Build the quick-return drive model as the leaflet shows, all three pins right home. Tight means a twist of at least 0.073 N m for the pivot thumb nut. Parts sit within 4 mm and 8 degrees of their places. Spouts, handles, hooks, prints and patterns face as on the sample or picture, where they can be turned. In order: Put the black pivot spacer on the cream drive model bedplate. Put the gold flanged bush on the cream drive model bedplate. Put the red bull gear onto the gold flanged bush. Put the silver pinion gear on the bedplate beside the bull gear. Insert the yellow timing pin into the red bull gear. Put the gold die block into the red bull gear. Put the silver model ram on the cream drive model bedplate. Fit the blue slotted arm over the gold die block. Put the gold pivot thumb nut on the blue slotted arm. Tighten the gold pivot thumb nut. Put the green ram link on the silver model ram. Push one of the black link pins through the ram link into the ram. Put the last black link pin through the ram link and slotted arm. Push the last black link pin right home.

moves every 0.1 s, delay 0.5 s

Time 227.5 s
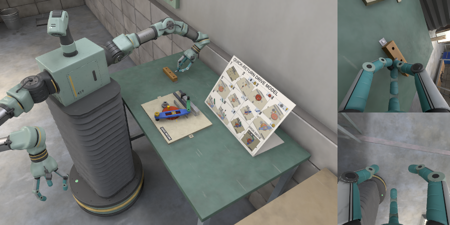C544 R383730382511594468401507486075t500454647i539523646m461522646e307685398 L515751613435569469437428470008t500507645i512494646m485493646e494676614

L498484500
L498470500
L499459497498502498500
L499459492496504497500
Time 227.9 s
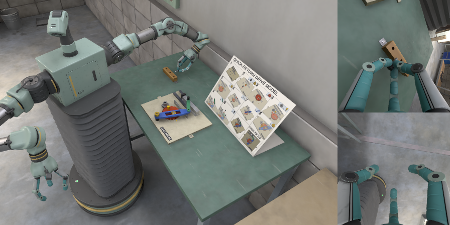C544 R383730382511594468401507486075t500454647i539523646m461522646e307685398 L515751613435570469437428470008t500507645i511494646m485493646e494676614

L499468484493507494500
L500481478490510491500t500499500
L500491474488512489500
L501496472487513488500
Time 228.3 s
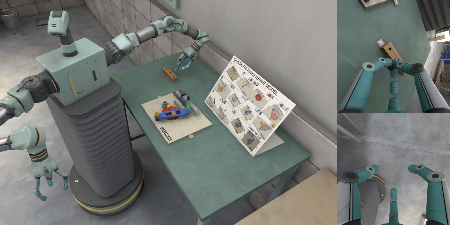C544 R383730382511594468401507486075t500454647i539523646m461522646e307685398 L515745614435570469437428470008t500507645i511494646m485492646e494672613

L501498471487513488500
L502498471487513488500
L501498471486513488500t500499499
L501498471486513488500
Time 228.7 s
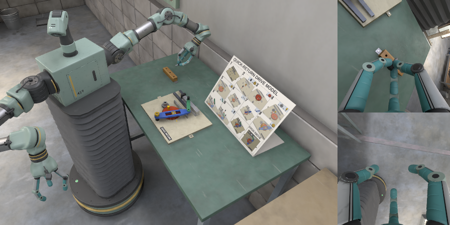C544 R383730382511594468401507486075t500454647i539523646m461522646e307685398 L516736608438572469429432483008t500507645i511494646m485492646e493660612

L501498471487513488500
L502498471487513487500
L502498471487514487500
L501498471488514487500
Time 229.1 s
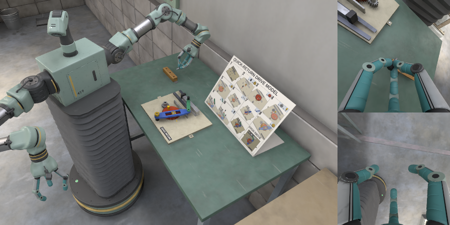C544 R383730382511594468401507486075t500454647i539523646m461522646e307685398 L517736597443575467419442506008t500507646i511494646m485492646e490656613

L501498471489514487500
L501498471489514487500
L502498471489514487500
L501499472489514487500
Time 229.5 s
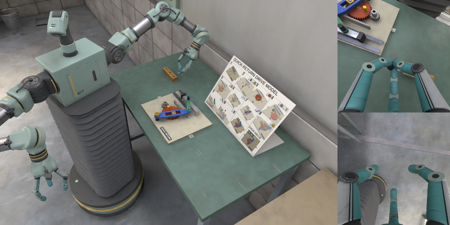C544 R383730382511594468401507486075t500454647i539523646m461522646e307685398 L518736587449578463414457528008t500507645i511494646m485492646e487654615

L501499472490514486500
L501498472490515486500
L501498471490515486500
L502498471490515486500e502512503
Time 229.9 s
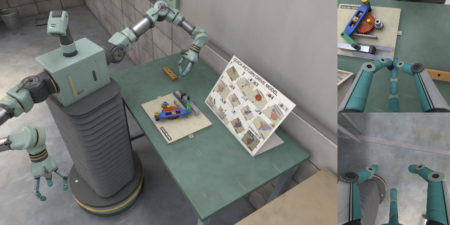C544 R383730382511594468401507486075t500454647i539523646m461522646e307685398 L519735576455580460416476548008t500507645i511494646m485492646e486654617

L502498471490514486500m511502495e502515504
L502498472490514486500
L501498471490514486500
L501499472491514486500
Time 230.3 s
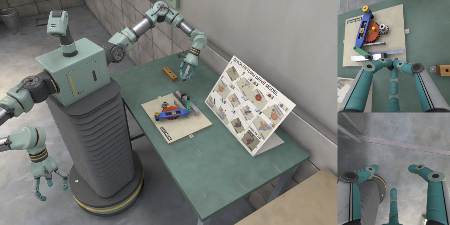C544 R383730382511594468401507486075t500454647i539523646m461522646e307685398 L520736566461582458424496565008t500507645i511494646m485492646e485656618

L501499471492515485500
L501499472492515485500
L501498472493515485500
L501498472493515485500
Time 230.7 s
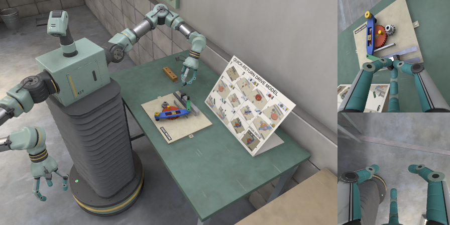C544 R383730382511594468401507486075t500454647i539523646m461522646e307685398 L521736555467583454438517576008t500507645i511494646m486493646e486661619

L501498472493515485500
L501499471493515485500
L501499471494515484500
L501499472494514484500
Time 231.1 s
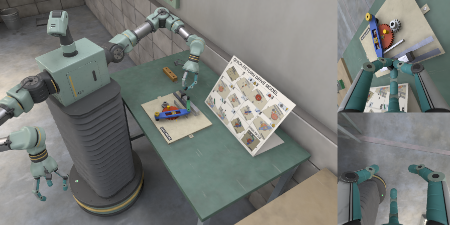C544 R383730382511594468401507486075t500454647i539523646m461522646e307685398 L522736546472583452455533583008t500507645i511494646m486493646e488666619

L502498473494514484500
L502499473493514485500
L501502475494513486500
L500506478495511488500
